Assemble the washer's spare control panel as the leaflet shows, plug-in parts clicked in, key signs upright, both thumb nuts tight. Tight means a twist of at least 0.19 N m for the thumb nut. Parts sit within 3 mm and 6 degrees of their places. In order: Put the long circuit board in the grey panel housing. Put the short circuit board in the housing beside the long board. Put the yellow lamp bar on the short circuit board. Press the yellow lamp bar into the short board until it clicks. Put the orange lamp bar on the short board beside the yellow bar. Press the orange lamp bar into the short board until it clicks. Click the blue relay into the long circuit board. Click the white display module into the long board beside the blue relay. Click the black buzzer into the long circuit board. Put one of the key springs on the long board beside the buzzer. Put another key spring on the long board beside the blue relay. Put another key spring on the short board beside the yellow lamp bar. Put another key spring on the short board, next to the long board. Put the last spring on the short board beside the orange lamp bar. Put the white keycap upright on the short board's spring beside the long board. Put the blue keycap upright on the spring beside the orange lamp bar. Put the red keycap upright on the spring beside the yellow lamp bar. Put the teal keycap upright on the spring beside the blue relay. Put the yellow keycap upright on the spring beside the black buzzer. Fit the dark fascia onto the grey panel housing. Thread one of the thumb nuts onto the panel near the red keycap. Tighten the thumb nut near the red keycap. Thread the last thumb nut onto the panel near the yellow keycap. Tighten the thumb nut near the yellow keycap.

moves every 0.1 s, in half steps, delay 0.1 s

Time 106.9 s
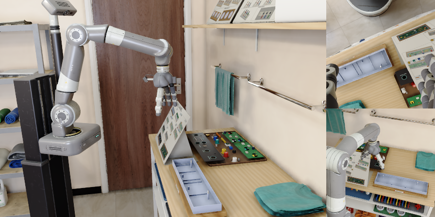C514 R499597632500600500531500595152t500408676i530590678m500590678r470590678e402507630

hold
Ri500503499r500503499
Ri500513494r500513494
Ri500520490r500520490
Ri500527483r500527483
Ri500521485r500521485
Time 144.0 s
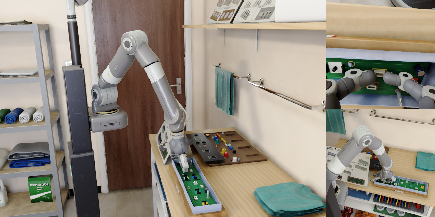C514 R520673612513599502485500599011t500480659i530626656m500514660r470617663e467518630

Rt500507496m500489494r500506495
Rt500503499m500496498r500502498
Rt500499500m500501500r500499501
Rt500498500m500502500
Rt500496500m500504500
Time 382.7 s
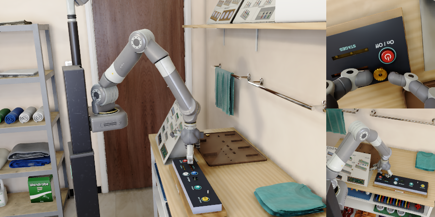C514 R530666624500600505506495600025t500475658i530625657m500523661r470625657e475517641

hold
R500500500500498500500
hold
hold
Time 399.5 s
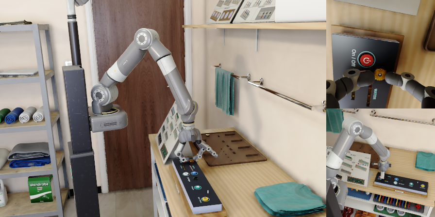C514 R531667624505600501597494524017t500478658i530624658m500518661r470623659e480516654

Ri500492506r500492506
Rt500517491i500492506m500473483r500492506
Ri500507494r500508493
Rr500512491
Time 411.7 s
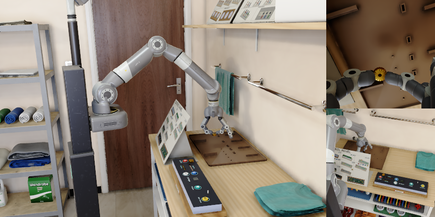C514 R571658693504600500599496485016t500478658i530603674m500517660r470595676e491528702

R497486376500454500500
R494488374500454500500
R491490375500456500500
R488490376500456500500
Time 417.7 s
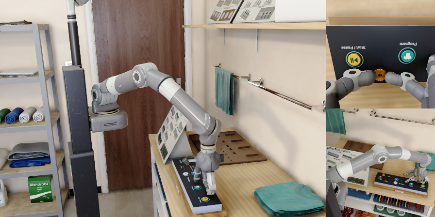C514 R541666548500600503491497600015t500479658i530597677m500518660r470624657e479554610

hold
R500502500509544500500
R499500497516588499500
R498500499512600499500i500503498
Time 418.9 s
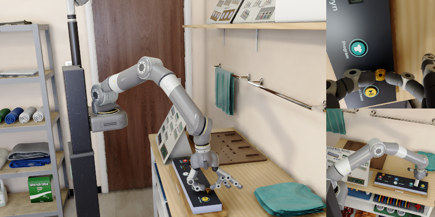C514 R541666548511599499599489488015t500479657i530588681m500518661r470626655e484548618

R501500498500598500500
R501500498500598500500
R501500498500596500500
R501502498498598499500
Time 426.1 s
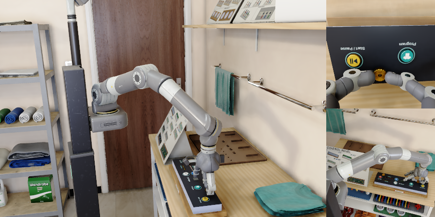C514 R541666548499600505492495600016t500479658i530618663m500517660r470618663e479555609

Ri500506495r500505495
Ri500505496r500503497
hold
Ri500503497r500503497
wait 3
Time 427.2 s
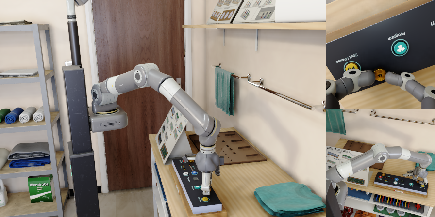C514 R541666548502600505536495593015t500479658i530626656m500517660r470621660e480554610

R501500498500602500500
R501500498500602500500
R501500498500604500500
R501500498499604502500
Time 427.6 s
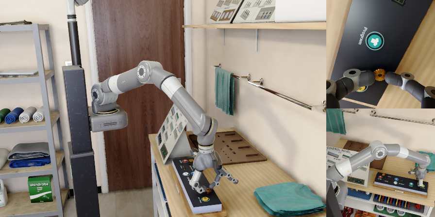C514 R541666548505600503592494539015t500479658i530626656m500517660r470621660e484552615

R501500498499602502500
R499500497498602499500
R499500497498602499500
R499500497500602500500
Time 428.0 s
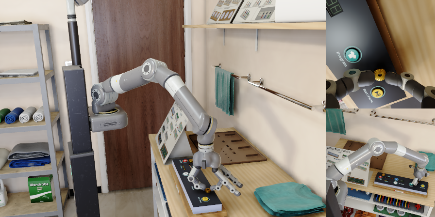C514 R541666548505600498592495460015t500479658i530626656m500517661r470621660e489551622

R499500497500604500500
R499500497500604500500
R498500499499602502500
R498500499499602502500e529530528
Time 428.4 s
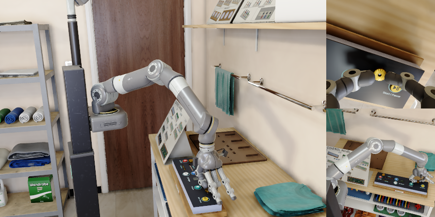C514 R541666547502600496534495406015t500478658i530626656m500517661r470621660e495554627

R498500499500604500500
R498500499498602499500
R498500499500602500500
R497500501500604500500
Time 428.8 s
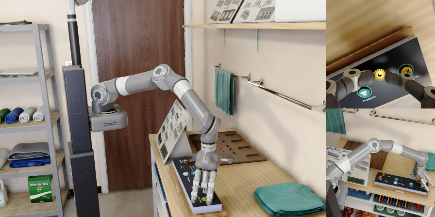C514 R541666547498600495456495410015t500478658i530626656m500517661r470621660e500561632

R497500501499602502500
R497500501499602502500
R499500502500604500500
R499500502500604500500
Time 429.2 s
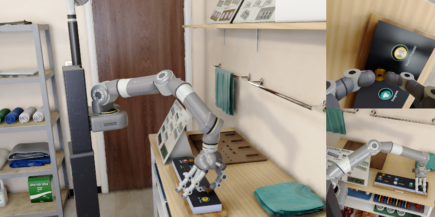C514 R541666547495600498408495460015t500478658i530626656m500517661r470621660e503568634

R499500502500602500500e506532501
R499500502500602500500
R500500500500602500500
R500500500500596500500
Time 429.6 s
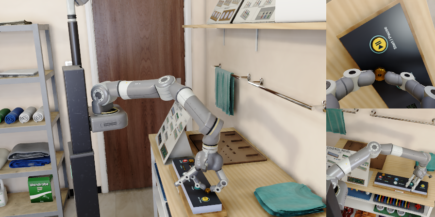C514 R541666548496600503412495548015t500479658i530626656m500517661r470621660e504574634

R500500500499558502500
hold
hold
hold
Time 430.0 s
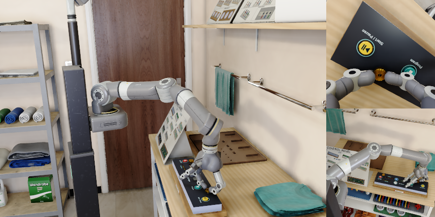C514 R541666548496600504435495576015t500479658i530626656m500517661r470621660e504577634

Rt500504498i500501499m500493497r500502499
R500500500500492500500t500499500i500501500m500499500r500501500
R500500500500454500500t500498500m500502500
R500500500500412500500t500497500m500503500
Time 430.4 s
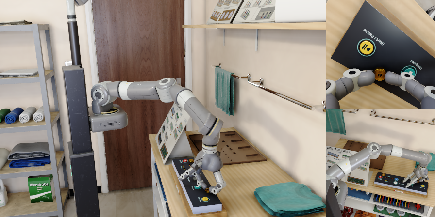C514 R541666548496600504429495571016t500478658i530626656m500517661r470622659e504577634

R500500500500396500500t500496500m500504500e499480502
R498498499500394500500m500505500r500502498
R500498500500394500500i500499501r500503497
R500498500500394500500m500502499r500504496
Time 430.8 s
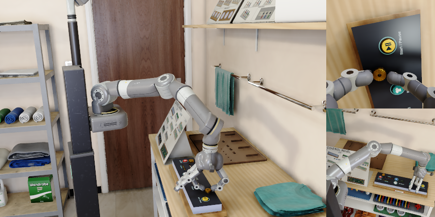C514 R541666547495600500400495498024t500475658i530626656m500522661r470620662e504572634

R500500500500394500500t500501500r500505496
R502500501500394500500t500501500e494472499
R500498500500394500500
R500498500500394500500r500504496
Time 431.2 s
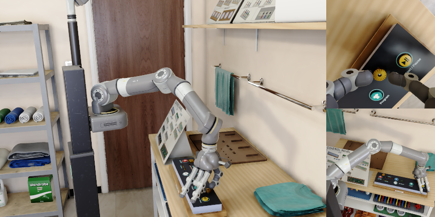C514 R541666547497600496434495425025t500475658i530625657m500523660r470622660e502565634

R500498500500396500500
R500500500500396500500r500503497
R500500500500394500500r500504496
R500498500500394500500
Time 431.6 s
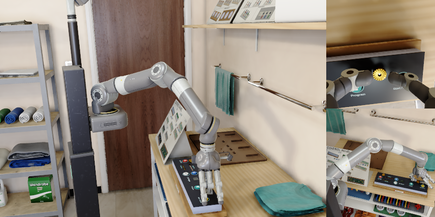C514 R541666547501600495511495401025t500475658i530625657m500523660r470621660e498558631

R500498500500396500500r500503497
R500498500500398500500
R500500500500400500500e478490475
R500500500500400500500
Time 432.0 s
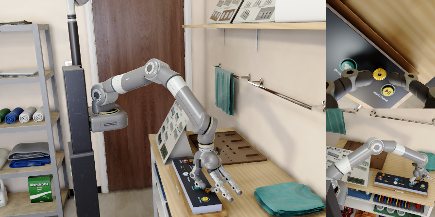C514 R541666547504600497580494440025t500475658i530625657m500523660r470621661e492552625

R501500503500400500500r500503497
R499498502500400500500
R498498499499400502500
R500500500499400502500r500503497
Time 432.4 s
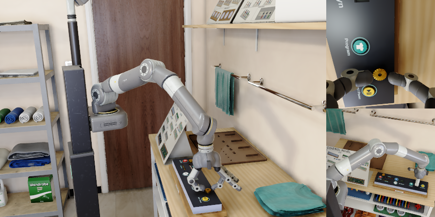C514 R541666548505600500599495514025t500475658i530625657m500523660r470620661e487551619

R500500500502400501500
R499500502502400501500r500503497
R500500500500400500500r500503497
R499500502500398500500r500503497
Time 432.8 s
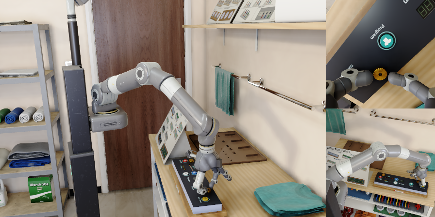C514 R541666548503600504567495574025t500475658i530625657m500523660r470618663e482553613

R498500499500400500500r500503497
R500500500502410501500r500505496
R500500500502448501500
R500500500500484500500r500506495
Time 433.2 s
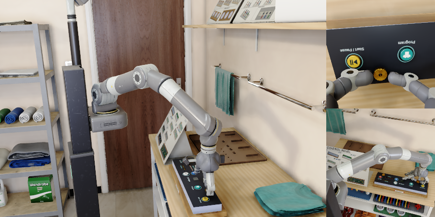C514 R541666548499600505493495600025t500475658i530625657m500523660r470618663e480555609

R499500502r500505495
Rr500504496
R500500500t500505500m500495500
R500500500500502500500
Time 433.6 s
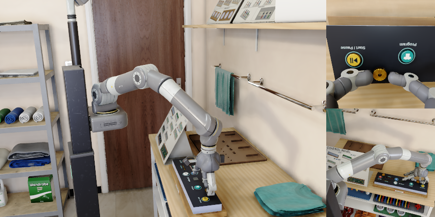C514 R541666548499600505490495599024t500475658i530625657m500523660r470620661e479555609

R500500500m500495500
R500500500500502500500t500499500m500495500
Rm500499500
Rt500502498i500498502m500495497r500503497
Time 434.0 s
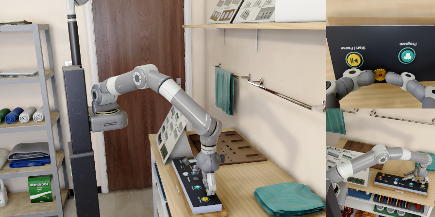C514 R541666548499600505491495599016t500478658i530625657m500518661r470620661e479555609

R500500500500502500500t500506497i500494505m500491495r500499501
Rt500508496i500491508m500487493r500495504
Ri500492506r500493505
Rt500509496i500492506m500486493r500493505
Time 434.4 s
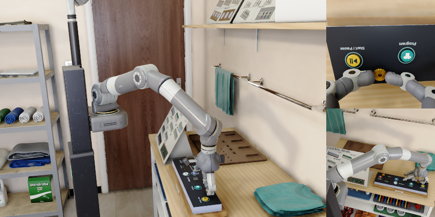C514 R541666548499600505492495600016t500478658i530618663m500518660r470616664e479555609

Ri500492506r500492505
Ri500507494r500506496
Ri500507495
hold
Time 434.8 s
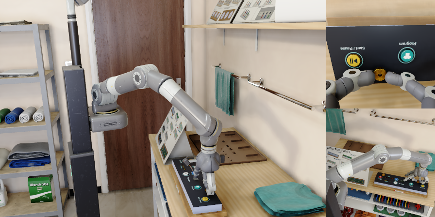C514 R541666548499600505492495600016t500479658i530616665m500518660r470615666e479555609

Ri500506495r500503498
Ri500503497
Ri500503497r500503498
Ri500503497r500503497
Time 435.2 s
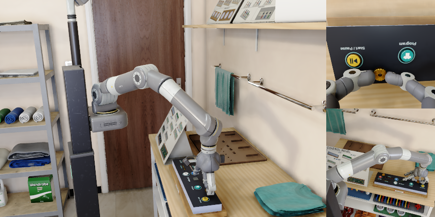C514 R541666548499600505492495600016t500479658i530621660m500518660r470618663e479555609

hold
hold
hold
R500500500500544500500
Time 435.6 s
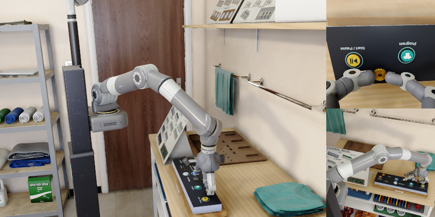C514 R541666548499600505492495600016t500479658i530620661m500518660r470617664e479555609

R500500500500590500500
R500500500500602500500e515488520
R500500500500602500500
R500500500500604500500
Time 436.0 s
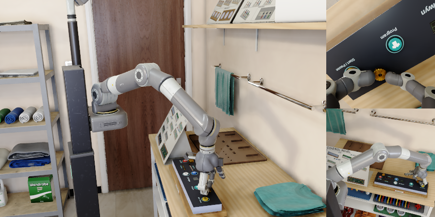C514 R541666548503600505553495584016t500479658i530620661m500518660r470616664e481554612

R500500500500604500500
R500500500500602500500
R501500498500602500500
R501500498500604500500
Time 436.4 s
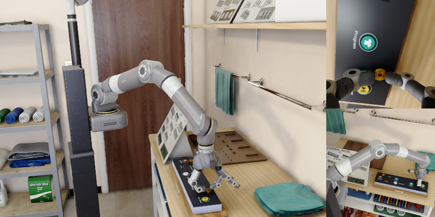C514 R541666548505600501598495520015t500479658i530620661m500517660r470616664e485551616

R500500500499604502500
R500500500499602502500
R500500500498602499500
R500500500498602499500e531516534
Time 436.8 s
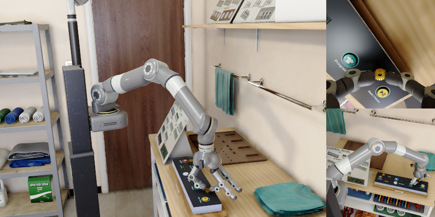C514 R541666547504600498587495451015t500479658i530620661m500517660r470616664e490552623

R500500500500602500500
R500500500500602500500
R498500499500604500500
R498500499500604500500
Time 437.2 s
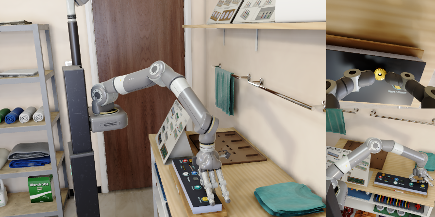C514 R541666547501600495515495401015t500479658i530620661m500517661r470616664e496556629

R498500499499602502500
R500500500499602502500
R500500500498602499500
R500500500498602499500
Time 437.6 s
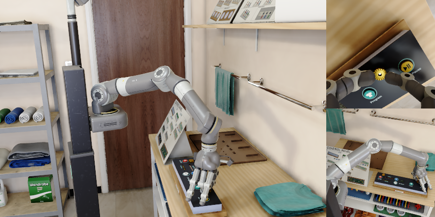C514 R541666547497600496439495421015t500479658i530620661m500517661r470616664e501563633

R498500499500602500500
R500500500500604500500
R500500500500604500500e508536501
R500500500500602500500
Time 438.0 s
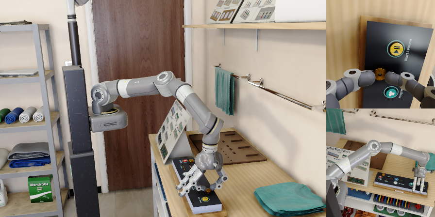C514 R541666548495600500401495490015t500479658i530620661m500517661r470616664e503569634

R500500500500602500500
R500500500500602500500
R500500500500596500500
R500500500500558500500
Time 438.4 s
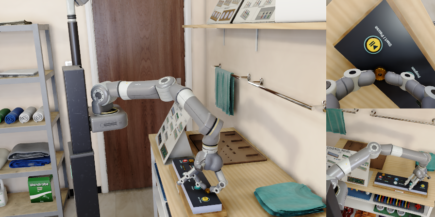C514 R541666548496600503423495564015t500479658i530620661m500517661r470616664e504576634

R498500499500518500500
hold
hold
Rt500504498i500502499m500493497r500502499
R498500499500492500500t500500501i500501500m500499500r500501500
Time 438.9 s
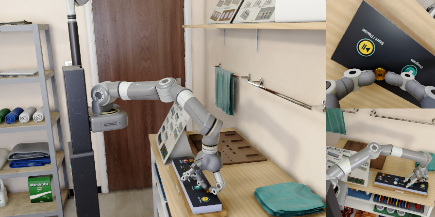C514 R541666548497600504435495576015t500479658i530620661m500517661r470616664e504577634

R498500499500454500500t500498500m500502500
R498500499500412500500t500497500m500503500
R500500500500396500500t500496500i500499501m500504500e499482502
R502500501499394502500i500501499m500505500r500502498
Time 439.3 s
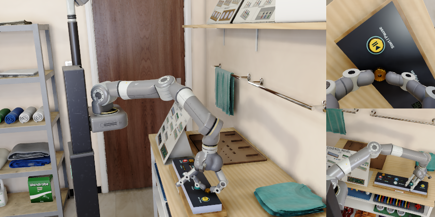C514 R541666547496600502408495539019t500477659i530620661m500519661r470616664e504574633

R502500501499394502500t500498499i500503498r500505496
R500498500500394500500i500504497m500502499r500506495
R498498499500394500500r500508493
R500498500500394500500i500502498
